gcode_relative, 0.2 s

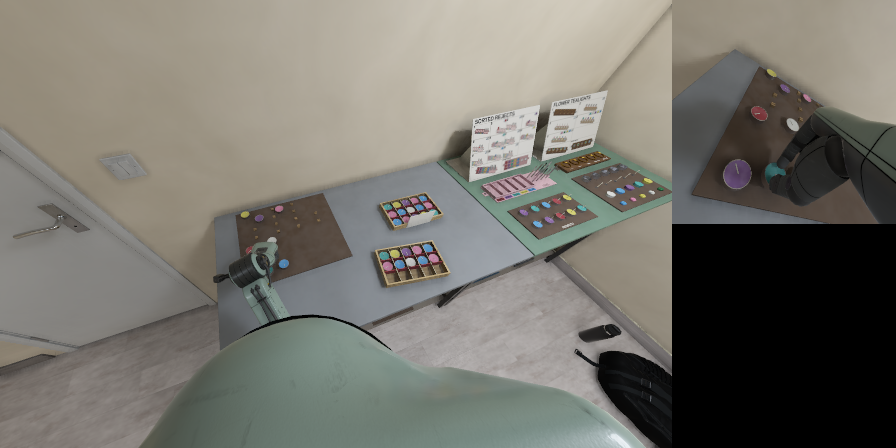R 543 80 896, 2 -1 -100, 96 -26 2, 5, tips 20 38 149, 21 71 151, 8 54 76, -13 51 68. Base. Head -20 52. Camera 101 -26 1635, 58 -21 -79, -34 -94 0

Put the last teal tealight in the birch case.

G91 G1 X-2.3 Y-8.4 Z17.0 A0.0 B0.0 C-0.5 S0.0
M100 (thumb) 0.0 -4.3 0.1
M100 (index) 0.1 2.9 1.0
M100 (middle) 0.0 -1.0 2.2
M100 (ring) 0.0 0.1 1.0
